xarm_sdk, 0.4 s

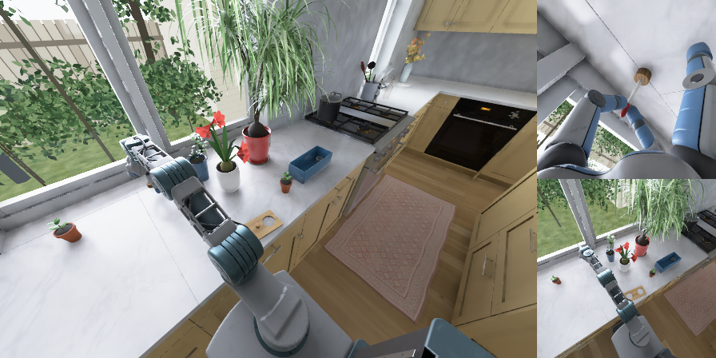R 893 91 1008, 60 7 -80, -12 99 0, 4, tips 0 -11 156, 114 0 146, 0 11 156, -114 0 145. Base. Head -43 42. Camera 1 106 1558, 54 -51 -67, -68 -73 0
arm.set_servo_cartesian([893.4, 90.9, 1007.9, 179.9, 37.1, -173.1])
arm.set_gripper_position(19)
arm.move_thumb(0.0, -11.2, 156.0)
arm.move_index(114.2, 0.0, 145.9)
arm.move_middle(0.0, 11.3, 155.5)
arm.move_ring(-114.3, 0.0, 145.5)
base.move(0.0, 0.0, 0.0)
head.move(-43.2, 41.8)

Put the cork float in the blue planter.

arm.set_servo_cartesian([892.1, 90.9, 1012.7, 179.9, 37.1, -173.1])
arm.set_gripper_position(1)
arm.move_thumb(0.0, -5.9, 153.4)
arm.move_index(103.1, 0.0, 152.8)
arm.move_middle(0.0, 3.3, 151.5)
arm.move_ring(-103.1, 0.0, 152.6)
